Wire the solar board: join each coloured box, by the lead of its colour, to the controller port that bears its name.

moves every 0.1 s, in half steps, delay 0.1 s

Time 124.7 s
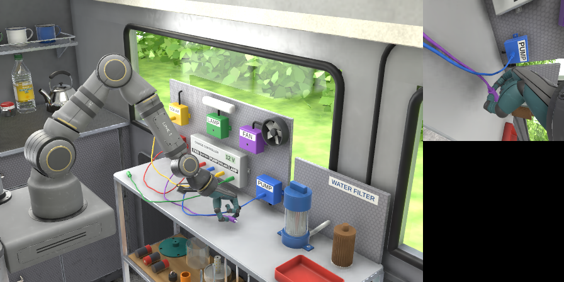C521 R513673546526589462580502560003t515527590i515549592m505536554e436568557

R488436513498428507500t501510496i502490494e481452379
R492434518500426506500t502512494i503488492m500501499e478466405
R494434524498426507500t502513494i503487491
R495436532497424508500t501514493i503486490
R499438541495424508500
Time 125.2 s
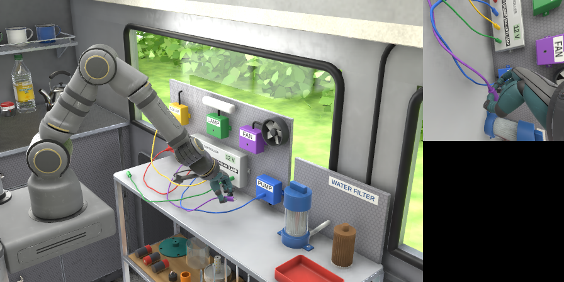C521 R511659551538590479538506592003t515528590i515548592m505538553e433558534

R504438550495422508500
R508440559493422509500
R513440566493422509500
R517438573492424507500
R521440576493426505500
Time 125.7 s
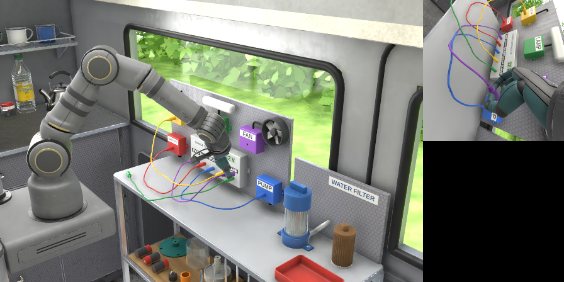C521 R512646564540592497482511598002t514528589i516548591m505538553e434558536

R522444575493434505500
R520454567495444504500
R516464554497456503500
R513474538498468501500
R508484521498482501500
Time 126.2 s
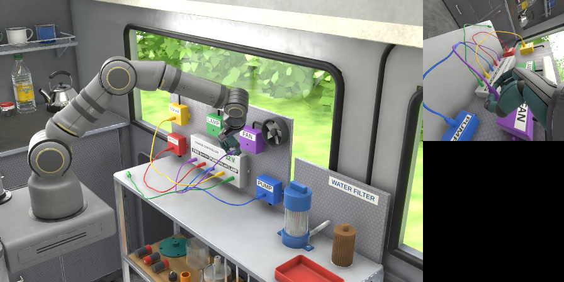C521 R516636578535593510443513581002t514528589i516548591m505538553e442566541

Rt502510497i502488493
Rt502505499i501492496m500500499
Ri501493496
R500500500
Rt500506498
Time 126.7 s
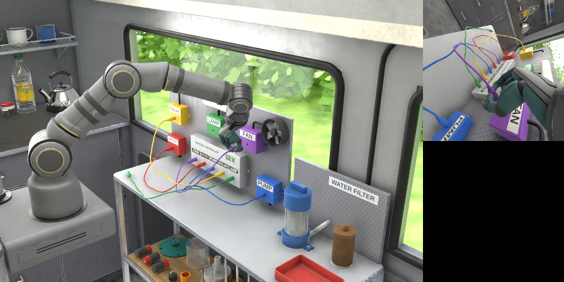C521 R517635580535593511438514577003t516527591i515548592m505538552e444569542

hold
R505500507502506499500
R512498515502512499500
R521498522500514500500
R526498524
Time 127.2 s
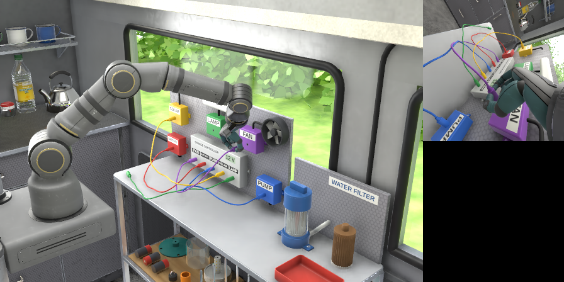C521 R518635581535593510441513580004t516527591i515548592m505538552e444569543

R525500520
R521500515
R515500511
R513500510
R509500507
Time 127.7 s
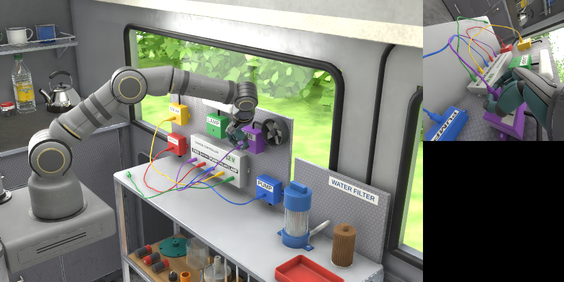C521 R522635585535593509444514581004t516527591i515548592m505538552e447573545

Rt500508496i502492495m500500501
Rt500510495i502490494
Rt499512495i502489493
Rt499513494i502488492
Rt500514493i502486491
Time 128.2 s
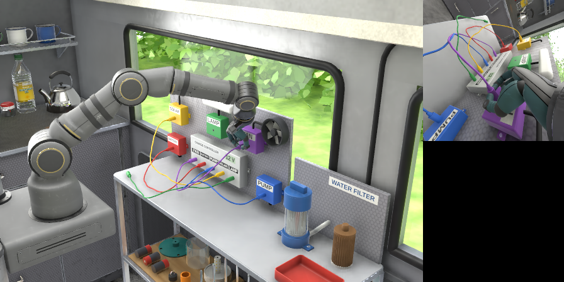C521 R523635586536593509444514581003t516527590i517548591m505538553e448575545

Rt501518490i502483488
R506500504t501519489i503482486
R508500505
R513498506
R516498507
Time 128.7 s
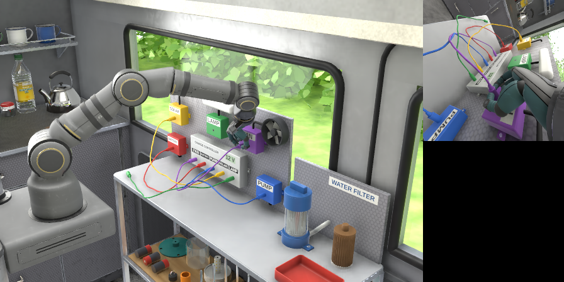C521 R523635586535593509443514581002t516529589i516548591m505538553e449575545

R518498508
R519498510501502497500
R521498511
R519496510
Rt501518490i504482488
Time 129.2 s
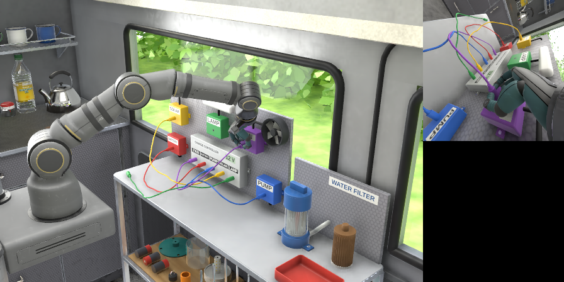C521 R524635587536593509444514581002t516529589i516548591m505538553e450577546

hold
hold
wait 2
R508496503
R501496497
R496496495
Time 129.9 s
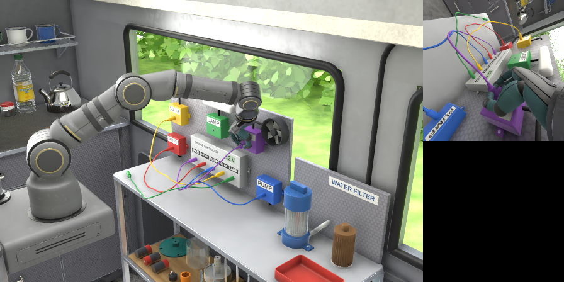C521 R525635587536593509444514581002t517529589i516549591m505538553e450578546

R493496492
hold
Ri505481486
R499498496
hold
